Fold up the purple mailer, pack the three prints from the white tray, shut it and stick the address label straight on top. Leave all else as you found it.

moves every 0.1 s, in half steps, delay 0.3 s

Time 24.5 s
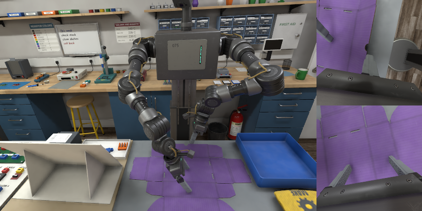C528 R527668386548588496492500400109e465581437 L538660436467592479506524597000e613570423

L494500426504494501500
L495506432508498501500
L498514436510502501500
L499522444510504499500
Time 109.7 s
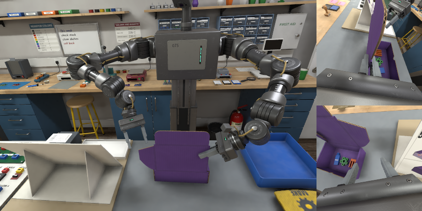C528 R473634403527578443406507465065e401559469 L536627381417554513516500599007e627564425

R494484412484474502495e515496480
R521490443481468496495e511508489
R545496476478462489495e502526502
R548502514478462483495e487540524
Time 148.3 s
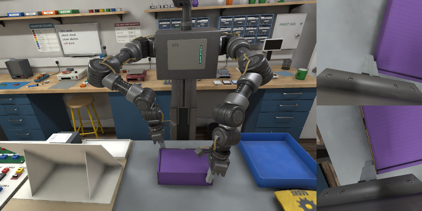C528 R502658421523597491490493401000e434559442 L546657375477597493506509599000e599558422

R471500447 L527502555
R474500441 L524500559
R482498438 L520500562
R490498437 L515500565
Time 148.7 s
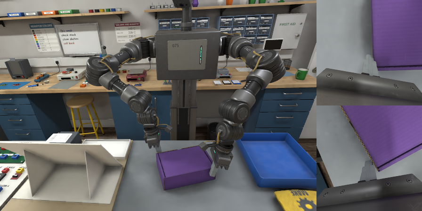C528 R495658413523597491490493401000e432558442 L552657384477597493507509599000e610555421

R495498434 L505502566
R501500433 L497502567
R509500434 L491504566e502498500
R516500439 L486502562
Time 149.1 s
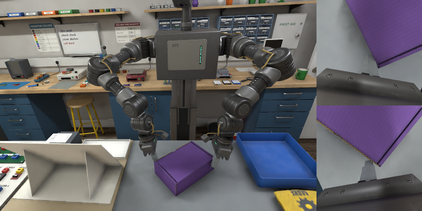C528 R492658400523597491490493401000e437558440 L556657397477597493507509599000e618554422

R523500445 L479502557
R526500450 L475500552
R527500458 L474502544
R526502464 L474502536
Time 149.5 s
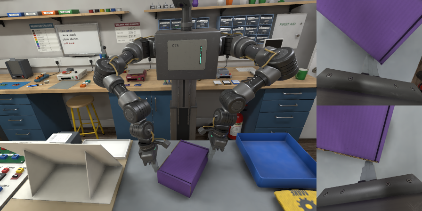C528 R494658387523597491490493401000e447560436 L554658409477597493507509599000e619554422

R519502475 L479502525
R512496484 L486498518
R493480493 L505482507
R478462499e476466503 L522462501
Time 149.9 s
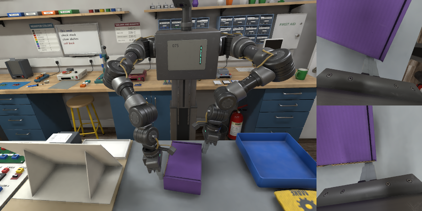C528 R499658379523597491491493401000e457562434 L549658417477597493507509599000e615555422

R472440504e464450505 L526438499
R478424505e467442506 L520424501
R484426504e473448506 L514426500
R488442502e480456503 L510442501
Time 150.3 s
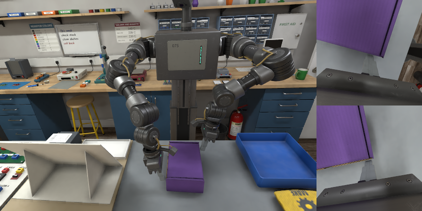C528 R497654378523597491490493401000e454556434 L550653419477597493507509599000e618550422

R494468501e490476501 L506468499
R498486498 L502488500
hold
hold
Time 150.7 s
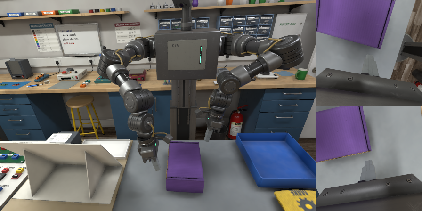C528 R494640378523597491490493401000e450547435 L553640419477597493507509599000e622541423

hold
hold
R498500502 L498500502
hold
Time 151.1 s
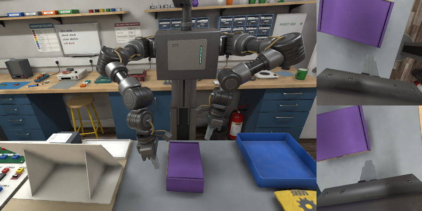C528 R494640378523597491490493401000e450547435 L553640419477597493507509599000e622541423

L498500500
hold
hold
hold
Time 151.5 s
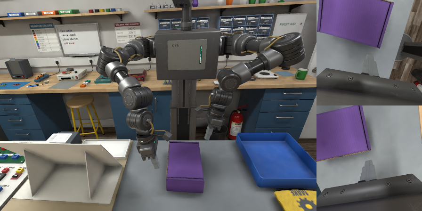C528 R494640378523597491490493401000e450547435 L553640419477597493507509599000e621541423

R480498513490500501536
R459496528480502505500
R435494541471504506500
R426490548465506507500
R420490553461506509500
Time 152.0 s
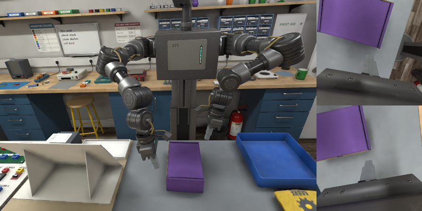C528 R492640380522597487490489401000e442547438 L553640419477597493507509599000e621541423

R422490553461504509500e398496568
R424492550461504509500
R424492550461504509500
R422492553461506509500
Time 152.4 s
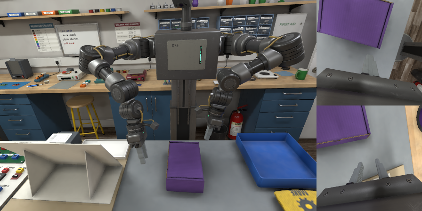C528 R477638389516591463488465407036e420545450 L552639419477597493507509599000e621541423

R420492551461504509500
R420494551461504509500e416546612
R422494551461504509500e420558628
R426492550463506507500e430576642
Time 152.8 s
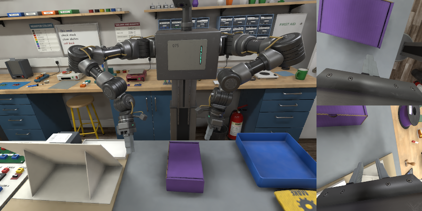C528 R462636399509579439488440421036e402551467 L553640419477597493507509599000e622541423

R426492548463506507500e447586644
R421492547461504509500e467580630
R418492547461504511500e481560603
R418492547459504511500e491542572
